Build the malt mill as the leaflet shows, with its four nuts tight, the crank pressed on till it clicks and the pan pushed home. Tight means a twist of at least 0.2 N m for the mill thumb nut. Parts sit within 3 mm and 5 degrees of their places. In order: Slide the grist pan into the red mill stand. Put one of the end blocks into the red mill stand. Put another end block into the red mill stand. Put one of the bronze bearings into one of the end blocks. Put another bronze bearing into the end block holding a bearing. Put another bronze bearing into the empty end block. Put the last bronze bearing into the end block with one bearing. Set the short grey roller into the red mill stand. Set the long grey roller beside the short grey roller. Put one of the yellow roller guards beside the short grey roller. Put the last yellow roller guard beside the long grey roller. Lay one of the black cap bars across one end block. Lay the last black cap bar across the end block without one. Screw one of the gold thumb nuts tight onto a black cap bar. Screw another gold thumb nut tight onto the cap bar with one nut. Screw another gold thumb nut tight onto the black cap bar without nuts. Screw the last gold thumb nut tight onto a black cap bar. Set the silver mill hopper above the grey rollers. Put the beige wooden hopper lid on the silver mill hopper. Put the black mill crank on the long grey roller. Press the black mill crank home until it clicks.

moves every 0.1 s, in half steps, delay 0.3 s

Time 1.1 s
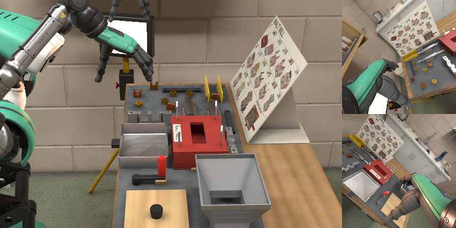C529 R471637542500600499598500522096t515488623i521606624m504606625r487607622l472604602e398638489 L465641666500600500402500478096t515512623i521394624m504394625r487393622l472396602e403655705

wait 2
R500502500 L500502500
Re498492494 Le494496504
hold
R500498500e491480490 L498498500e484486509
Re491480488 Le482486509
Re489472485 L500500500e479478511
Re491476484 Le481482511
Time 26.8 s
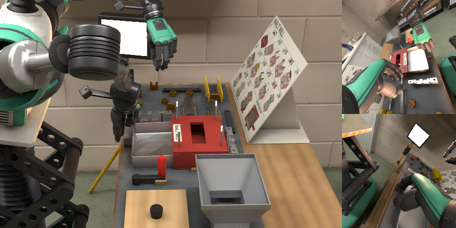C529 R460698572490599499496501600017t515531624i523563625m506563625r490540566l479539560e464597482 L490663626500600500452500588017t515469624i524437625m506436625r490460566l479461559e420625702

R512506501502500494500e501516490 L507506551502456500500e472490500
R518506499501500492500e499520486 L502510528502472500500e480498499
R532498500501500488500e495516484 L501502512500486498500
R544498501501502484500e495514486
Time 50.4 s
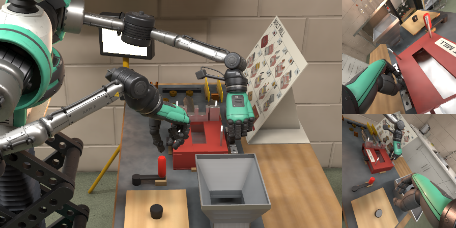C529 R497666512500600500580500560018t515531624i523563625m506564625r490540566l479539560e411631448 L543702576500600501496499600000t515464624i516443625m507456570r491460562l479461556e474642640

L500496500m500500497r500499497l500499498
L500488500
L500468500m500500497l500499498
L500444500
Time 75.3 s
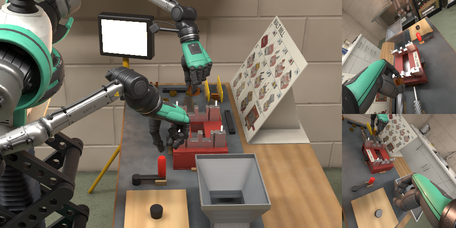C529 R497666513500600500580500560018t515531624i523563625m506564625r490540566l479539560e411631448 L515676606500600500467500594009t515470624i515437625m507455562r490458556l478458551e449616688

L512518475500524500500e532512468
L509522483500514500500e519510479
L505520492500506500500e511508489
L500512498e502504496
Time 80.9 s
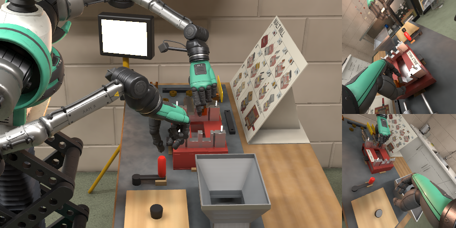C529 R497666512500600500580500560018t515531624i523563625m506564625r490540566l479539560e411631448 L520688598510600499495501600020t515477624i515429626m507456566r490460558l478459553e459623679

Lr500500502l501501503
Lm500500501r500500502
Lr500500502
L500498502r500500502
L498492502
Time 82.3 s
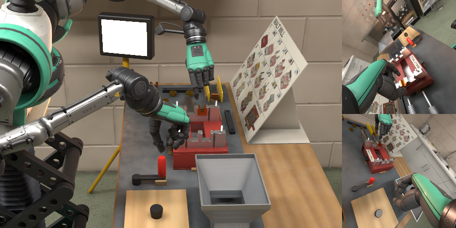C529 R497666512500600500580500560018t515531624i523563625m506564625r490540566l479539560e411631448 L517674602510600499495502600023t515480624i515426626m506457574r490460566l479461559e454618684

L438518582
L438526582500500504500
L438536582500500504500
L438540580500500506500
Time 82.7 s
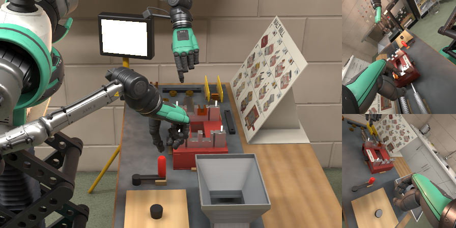C529 R497666513500600500580500560018t515531624i523563625m506564625r490540566l479539560e411631448 L506669618508600499496501600023t515480624i515426626m506457574r490460566l479461559e439618695

L441544578502502506500
L443546576
L445550574502502504500
L445552572
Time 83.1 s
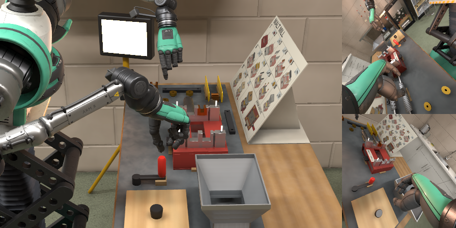C529 R497666513500600500580500560018t515531624i523563625m506564625r490540566l479539560e411631448 L494676635505600499495501600023t515480624i515426626m506457574r490460566l479461559e422623702

L445554572500500504500
L447556571502500504500e446510496
L456554561502500504500e460508495
L467548546e474506496
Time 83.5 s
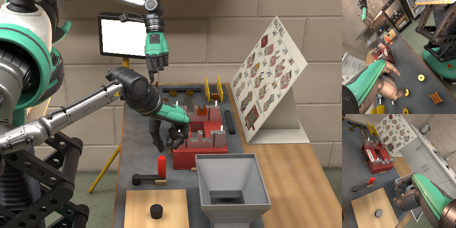C529 R497666512500600500580500560018t515531624i523563625m506564625r490540566l479539560e411631448 L483686651503600499497501600023t515480624i515426626m506457574r490460566l479461559e407625704

L480536527500500502500e488502497
L489524511
L498510502
hold
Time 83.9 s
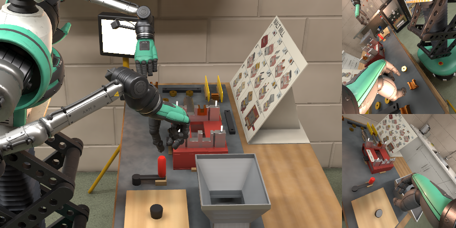C529 R497666513500600500580500560018t515531624i523563625m506564625r490540566l479539560e411631448 L474697664501600500496500600023t515480624i515426626m506457574r490460566l479461559e398626704

hold
hold
L500504500502500500500
L500512502
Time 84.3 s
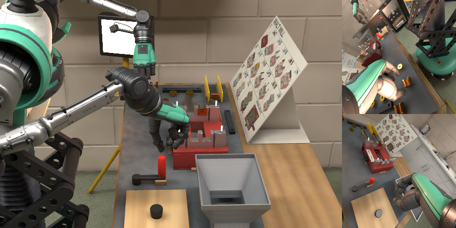C529 R497666512500600500580500560018t515531624i523563625m506564625r490540566l479539560e411631448 L473700666500600500496500600023t515480624i515426626m506457574r490460566l479461559e398627704

L500522502502500500500
R500500500 L500528502502500500500
L500530500
L500526500
L500518500
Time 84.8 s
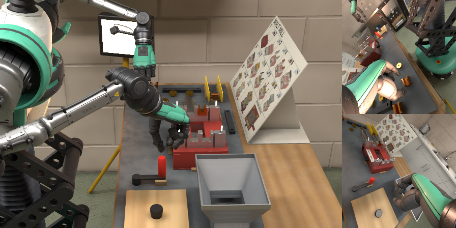C529 R497666512500600500580500560018t515531624i523563625m506564625r490540566l479539560e411631448 L473703666500600501496499600023t515480624i515426626m506457574r490460566l479461559e399627704

L498510500
hold
hold
hold
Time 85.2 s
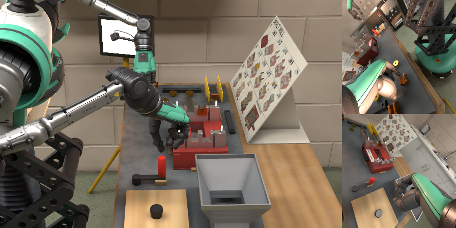C529 R497666513500600500580500560018t515531624i523563625m506564625r490540566l479539560e411631448 L473708666500600501496499600023t515480624i515426626m506457574r490460566l479461559e401627704

Lt500495500i499506499
hold
Li500505500
Lt500497500i500504500
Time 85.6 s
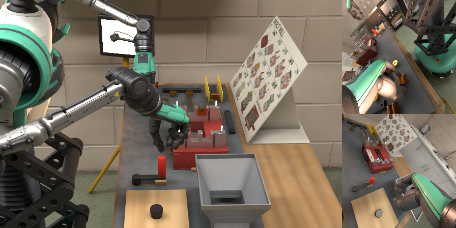C529 R497666513500600500580500560018t515531624i523563625m506564625r490540566l479539560e411631448 L472709666500600501496499600023t515479624i515427626m506457574r490460566l479461559e401627704

Lt500497500i500504500
Lt500497500i500505500
Lt500496500i500505500
Lt500496500i500499500
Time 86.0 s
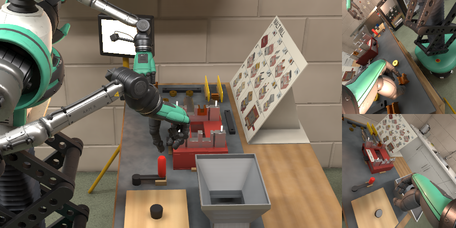C529 R497666513500600500580500560018t515531624i523563625m506564625r490540566l479539560e411631448 L472708666500600501496499600014t515474624i515433625m506457574r490460566l479461559e401627704

Lt500501500i500502500
Lt501494498i502509497m500500499r500500499
Lt501486496i502517495m500500497r500500497l500500498
Lt502480494i503520493m500500497l501500497
Lm500500497r500500497
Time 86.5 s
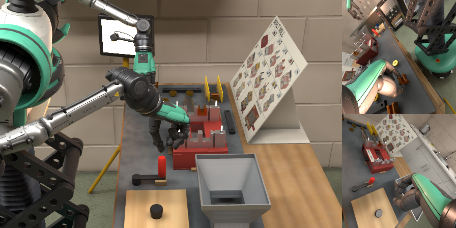C529 R497666513500600500580500560018t515531624i523563625m506564625r490540566l479539560e411631448 L472708666500600501496499600011t515472624i515435626m506457574r490460566l479461559e401627704

Lm500500497r500500497l501499497
Lm500500497r500500497
Lm500500497r500500497l500500498
Lm500500497r500500497l500500498
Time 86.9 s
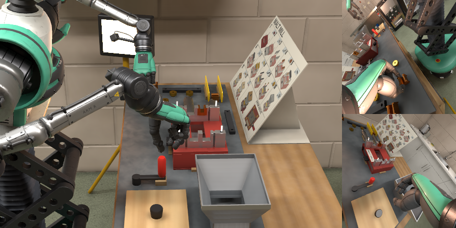C529 R497666513500600500580500560018t515531624i523563625m506564625r490540566l479539560e411631448 L472708666500600501496499600008t515471624i515438625m506457570r490460563l479461556e401627704

L500494500
L500488500m500500497r500499498l500499498
L505474492
L513458481
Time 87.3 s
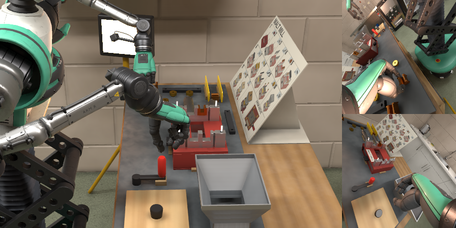C529 R497666513500600500580500560018t515531624i523563625m506564625r490540566l479539560e411631448 L472708666500600501496499600008t515471624i515438625m506457566r491460559l479460553e401627704

L525444464m500499499r499499499l500499499
L538436446
L547434435
L549436431m500499499r500499499
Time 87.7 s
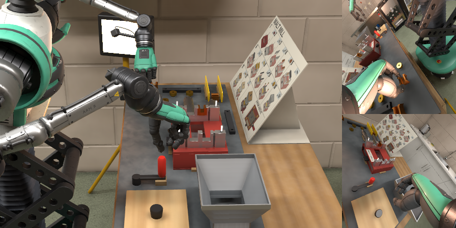C529 R497666513500600500580500560018t515531624i523563625m506564625r490540566l479539560e411631448 L474702663501600501496499600008t515471624i515438625m506457564r491459558l479460552e400627704

L549438429
L549438427
L551440425498498500500e571480491
L551444425
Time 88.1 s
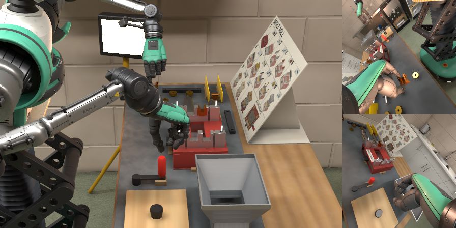C529 R497666513500600500580500560018t515531624i523563625m506564625r490540566l479539560e411631448 L483689650500600502496498600009t515471624i515438625m506455563r490458556l478459551e408626704

L553446425
L553452423
L556454420
L556462418e583476460
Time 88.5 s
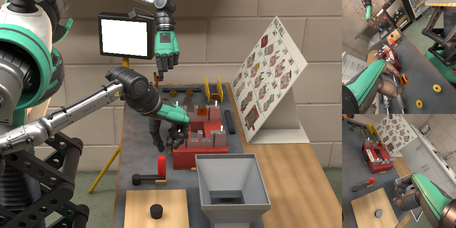C529 R497666513500600500580500560018t515531624i523563625m506564625r490540566l479539560e411631448 L493677634500600501496499600009t515471624i515438625m506455562r490458556l478459551e423622702

L558472416e581476453
L558488416e580484447
L556510420e572496447
L549536429498500500500e564508448
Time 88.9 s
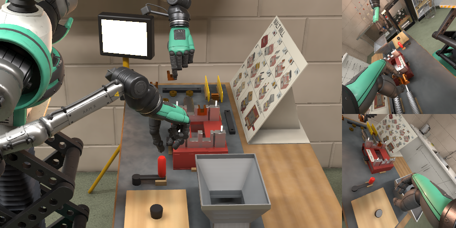C529 R497666513500600500580500560018t515531624i523563625m506564625r490540566l479539560e411631448 L504669617500600501496499600009t515471624i515438625m506455562r490458556l478459551e439618694

L538550446e547516459
L524554468e530518472
L511542485
L502526496
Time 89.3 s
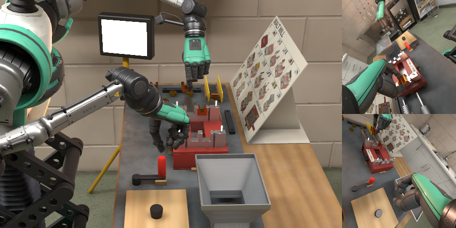C529 R497666512500600500580500560018t515531624i523563625m506564625r490540566l479539560e411631448 L514672601499600500496500600009t515471624i515438625m506455562r490458556l478459551e455616683

L500512500
hold
L500500500500500498500
hold
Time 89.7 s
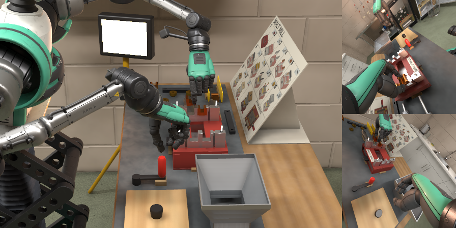C529 R497666513500600500580500560018t515531624i523563625m506564625r490540566l479539560e411631448 L517680598499600500496500600009t515471624i515438625m506455562r490458556l478459551e459619678

hold
hold
hold
hold
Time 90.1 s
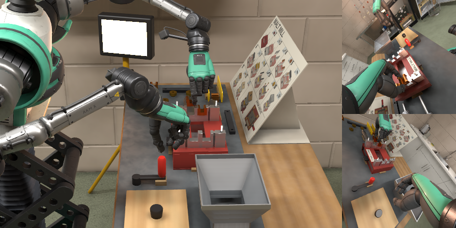C529 R497666512500600500580500560018t515531624i523563625m506564625r490540566l479539560e411631448 L517680598500600500496500600009t515471624i515438625m506455562r490458556l478459551e459619678

L500500498501502512500
L502502498501504520500
L502504496501504516500
hold
L498502500
L498504502
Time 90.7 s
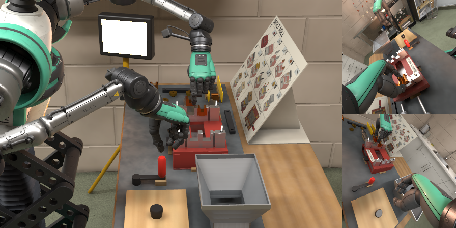C529 R497666513500600500580500560018t515531624i523563625m506564625r490540566l479539560e411631448 L517680598493600501497499600009t515471624i515438625m506455562r490458556l478459551e461620676

L500506502
L500506502
L498504500
L498502498
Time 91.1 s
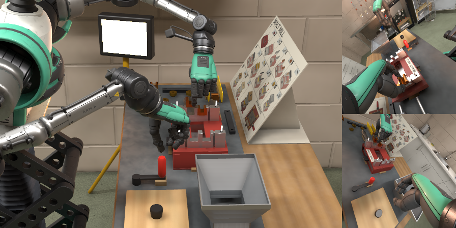C529 R497666513500600500580500560018t515531624i523563625m506564625r490540566l479539560e411631448 L517681598491600501498499600009t515471624i515438625m506455562r490458556l478459551e462621675

hold
L500502498
L502502500
L502502500
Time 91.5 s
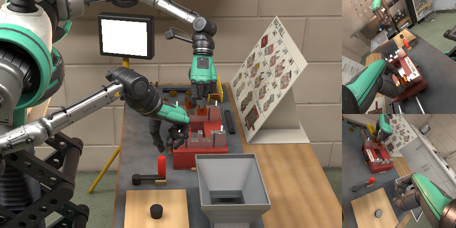C529 R497666512500600500580500560018t515531624i523563625m506564625r490540566l479539560e411631448 L516682598491600501498499600009t515471624i515438625m506455562r490458556l478459551e462621675

L500502502
L498502502
L498504502
L500506500
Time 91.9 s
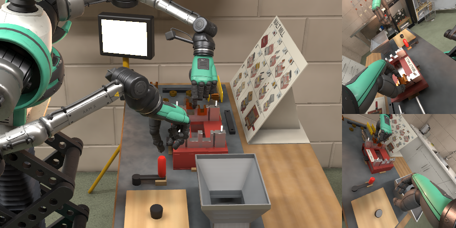C529 R497666513500600500580500560018t515531624i523563625m506564625r490540566l479539560e411631448 L517683597491600501498499600009t515471624i515438625m506455562r490458556l478459551e462622675

L500504500
hold
hold
hold
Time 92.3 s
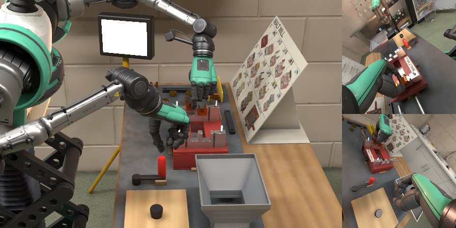C529 R497666512500600500580500560018t515531624i523563625m506564625r490540566l479539560e411631448 L517684598491600501498499600009t515471624i515437625m506455562r490458556l478459551e462622675

hold
L500502500t502480493i503517494r500499499l500499500
L500506500
L500512500
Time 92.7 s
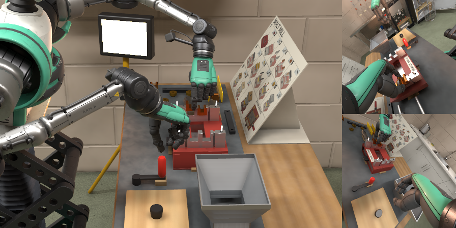C529 R497666512500600500580500560018t515531624i523563625m506564625r490540566l479539560e411631448 L517684598491600501498499600009t515471624i515437625m506455562r490458556l478459551e462622675

L498514500
L498514500
L498510500
L500506500
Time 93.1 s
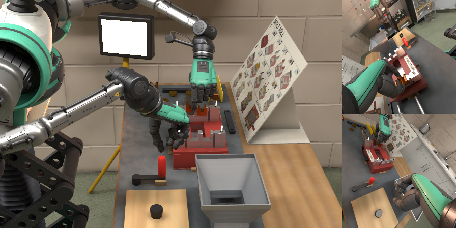C529 R497666513500600500580500560018t515531624i523563625m506564625r490540566l479539560e411631448 L517685598491600501498499600009t515470624i515437625m506455562r490457556l478458551e462623675

L500504500
hold
Lt501486496i502514496
Lt501495499i501505499
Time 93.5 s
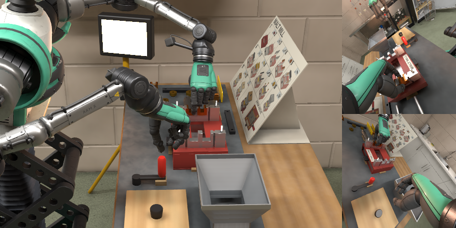C529 R497666513500600500580500560018t515531624i523563625m506564625r490540566l479539560e411631448 L517688598491600501498499600009t515470624i515437625m506455562r490457556l478458551e462624675

Lt500501500i500499500
Lt500501500i500499500
Lt500501500i500498500
Lt500502500i500498500
Lt500506500i500494500m500501502r500501501l500501501
Lt500506500m500501506r500501502l500500503
Lr500502506l500501504
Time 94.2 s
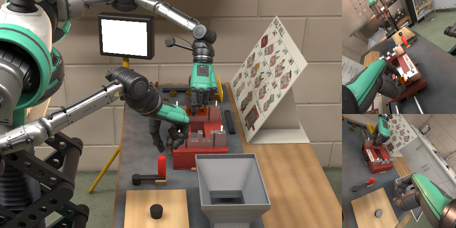C529 R497666512500600500580500560018t515531624i523563625m506564625r490540566l479539560e411631448 L517688598491600501498499600012t515472624i515434625m506455562r490457556l478458551e462624675

Li500498500m500500506r500501504l501502506
Lm500500506r500503504
Lr500502503l500500502
Lm500500503r500501503l500500502
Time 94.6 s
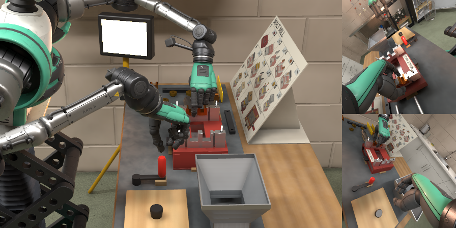C529 R497666512500600500580500560018t515531624i523563625m506564625r490540566l479539560e411631448 L517688598491600501498499600020t515478624i515429625m506456567r490458558l478458554e462624675

hold
Lm500500501r500500502l501501502
L500498500r500499501
L500492500r500499501
